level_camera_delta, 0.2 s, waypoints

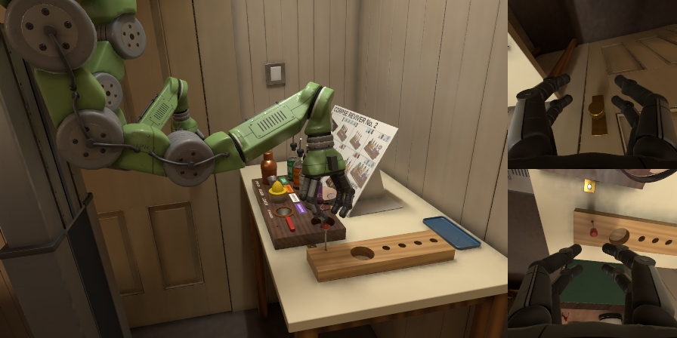R 146 382 671, 8 97 -24, 95 0 31, 30, tips 18 -23 147, 18 23 146, -18 23 147, -18 -23 146. L -271 378 1188, 2 97 26, -100 0 8, 65, tips 18 40 147, 18 -41 147, -18 -40 147, -18 40 147. Base. Camera 529, -3 36 93, 100 7 0

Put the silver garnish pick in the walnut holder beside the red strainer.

R500501501500500500499t500500500i500500500m500501501r500500500 L500500500500500500499i500500500m500500500r500500500 B500500500
